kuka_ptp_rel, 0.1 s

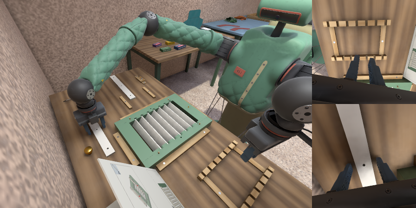R joints 111 21 -126 66 -61 73 -60, 989 -157 17, 0 0 -100, -100 -9 0, 56. L joints 114 61 -97 119 106 -96 139, 642 297 158, 0 0 -100, 99 -16 0, 22. Torso joints 465. Camera 990 320 532, -42 -62 -67, -84 54 3

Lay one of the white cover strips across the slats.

; hold
